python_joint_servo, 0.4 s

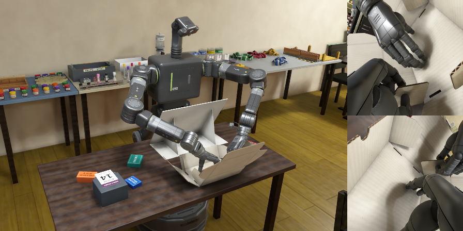R joints 78 34 -100 78 110 -38 -61, 528 -90 13, 17 1 -99, 6 100 2, 96, tips 13 -13 123, 20 105 124, 3 114 125, -13 105 121, -28 103 103. L joints 93 25 -117 80 103 -22 -42, 570 40 57, 34 3 -94, -12 99 -1, 0, tips 16 -36 107, 19 -49 108, 6 -45 62, -10 -43 56, -22 -41 51. Torso joints 268. Base. Camera 1576 -887 885, -80 45 -40, 48 88 3
right.servo_j([1.368, 0.597, -1.737, 1.369, 1.914, -0.658, -1.059])
right.gripper.move(0.096)
right.move_thumb(0.013, -0.013, 0.123)
right.move_index(0.020, 0.105, 0.124)
right.move_middle(0.003, 0.114, 0.125)
right.move_ring(-0.013, 0.105, 0.121)
right.move_little(-0.028, 0.103, 0.103)
left.servo_j([1.628, 0.440, -2.039, 1.401, 1.800, -0.382, -0.737])
left.gripper.move(0.000)
left.move_thumb(0.016, -0.036, 0.107)
left.move_index(0.019, -0.049, 0.108)
left.move_middle(0.006, -0.045, 0.062)
left.move_ring(-0.010, -0.043, 0.056)
left.move_little(-0.022, -0.041, 0.051)
torso.move(0.268)
base.move(0.000, 0.000, 0.000)

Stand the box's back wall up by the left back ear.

right.servo_j([1.341, 0.588, -1.753, 1.354, 1.886, -0.629, -1.076])
right.gripper.move(0.093)
right.move_thumb(0.012, -0.003, 0.125)
right.move_index(0.022, 0.103, 0.125)
right.move_middle(0.005, 0.107, 0.127)
left.servo_j([1.640, 0.433, -2.124, 1.476, 1.643, -0.312, -0.500])
left.move_thumb(0.020, -0.057, 0.091)
left.move_index(0.024, -0.032, 0.094)
left.move_middle(0.006, -0.045, 0.064)
left.move_ring(-0.010, -0.043, 0.055)
left.move_little(-0.021, -0.041, 0.051)
torso.move(0.267)
